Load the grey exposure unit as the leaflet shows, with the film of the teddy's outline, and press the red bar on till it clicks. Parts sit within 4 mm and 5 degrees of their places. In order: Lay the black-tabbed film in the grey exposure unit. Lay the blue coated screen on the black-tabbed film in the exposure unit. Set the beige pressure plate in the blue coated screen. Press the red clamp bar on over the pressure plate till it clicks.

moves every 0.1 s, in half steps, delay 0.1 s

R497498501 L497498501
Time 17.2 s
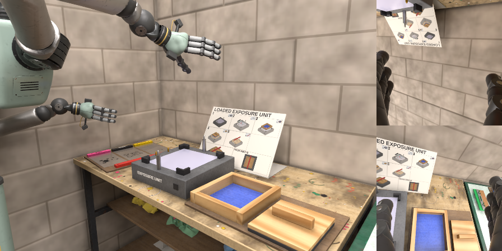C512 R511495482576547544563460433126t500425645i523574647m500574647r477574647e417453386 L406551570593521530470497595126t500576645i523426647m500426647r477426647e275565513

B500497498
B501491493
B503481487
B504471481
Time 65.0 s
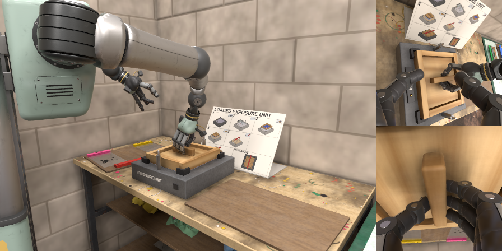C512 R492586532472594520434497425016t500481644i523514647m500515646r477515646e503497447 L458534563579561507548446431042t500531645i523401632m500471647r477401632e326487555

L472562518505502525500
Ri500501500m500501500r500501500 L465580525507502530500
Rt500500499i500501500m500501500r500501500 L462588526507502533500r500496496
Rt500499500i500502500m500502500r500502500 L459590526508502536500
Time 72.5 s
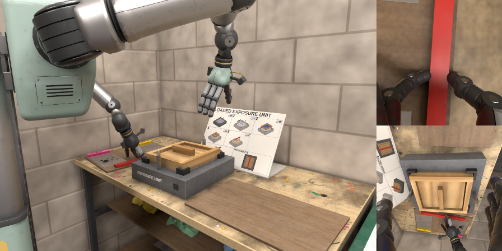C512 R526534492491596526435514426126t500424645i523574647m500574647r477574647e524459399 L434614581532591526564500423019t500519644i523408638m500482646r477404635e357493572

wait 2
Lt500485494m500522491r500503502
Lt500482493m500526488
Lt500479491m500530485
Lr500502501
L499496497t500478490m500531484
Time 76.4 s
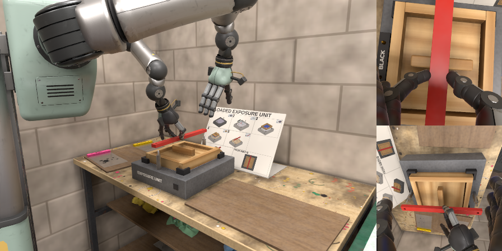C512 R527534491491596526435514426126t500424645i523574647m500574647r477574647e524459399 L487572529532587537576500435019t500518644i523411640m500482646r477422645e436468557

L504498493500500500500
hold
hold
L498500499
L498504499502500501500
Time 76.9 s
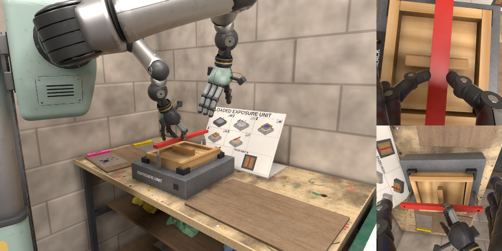C512 R526534491491596526435514426126t500424645i523574647m500574647r477574647e524459399 L488573528532587537576500435019t500518644i523411640m500482646r477422645e438469555

L497506501502500504500
L497508501
L497508501502500501500
L498508499502500501500
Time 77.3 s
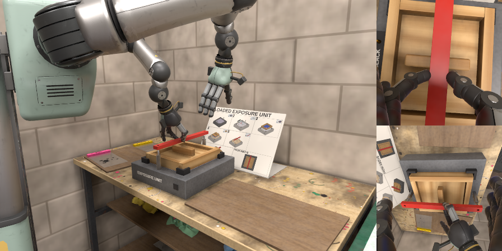C512 R527534491491596526435514426126t500424645i523574647m500574647r477574647e524459399 L488574528530588537576502435019t500518644i523411640m500482646r477422645e439470555

L497508498
L497508498
L498508499
L498508499
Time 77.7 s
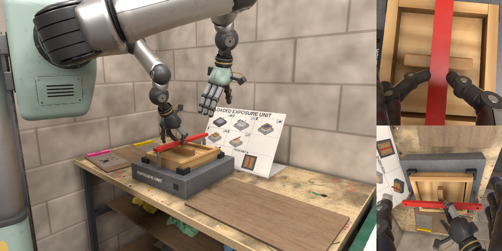C512 R527534491491596526435514426126t500424645i523574647m500574647r477574647e524459399 L488577528530588538576503435019t500518644i523411640m500482646r477422645e440471554

L498508499
L498508499
L498508499
L497508498
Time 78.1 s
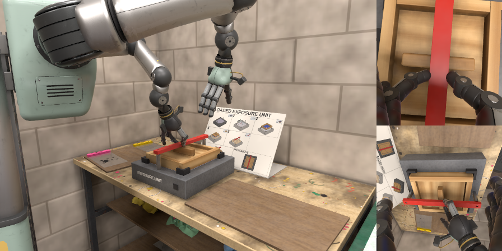C512 R527534491491596526435514426126t500424645i523574647m500574647r477574647e524459399 L488579528530588538576502435019t500518644i523411640m500482646r477422645e441473554

L497508498
L498508499
L498510499
L498514499
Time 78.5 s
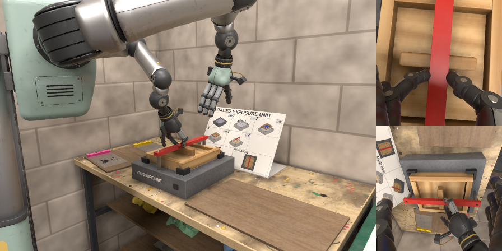C512 R526534491491596526435514426126t500424645i523574647m500574647r477574647e524459399 L488580528530587538576502435019t500518644i523411640m500481646r477422645e441474554

L497518501m500542474
L497522501
L497524501
L500500500500500500500
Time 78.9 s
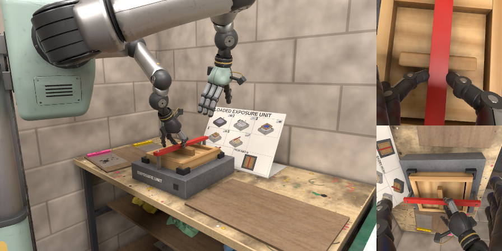C512 R526534491491596526435514426126t500424645i523574647m500574647r477574647e524459399 L488581528531587539576502435018t500517643i523411640m500481646r477422645e441475554

L497498501499500502500
hold
hold
hold
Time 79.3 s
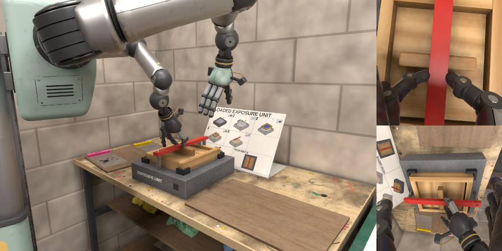C512 R527534491491596526435514426126t500424645i523574647m500574647r477574647e524459399 L488581528530587538576503435019t500517643i523411640m500481646r477422645e441475554

hold
L498498499
hold
hold
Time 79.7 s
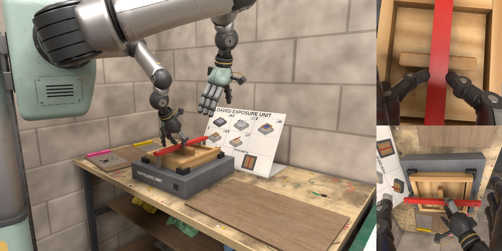C512 R527534491491596526435514426126t500424645i523574647m500574647r477574647e524459399 L488581528530587538576503435019t500517643i523411640m500481646r477422645e441475554

hold
hold
L498498499
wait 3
Lt500483492m500528487
Lt500497499m500505499
Lt500501500m500500501
Lm500499500
Lt500501500
Lm500500499
Lt500504500m500497500
Lt500510500i500494495m500492500r500489494
Lt500513501i500491493m500489500r500486492
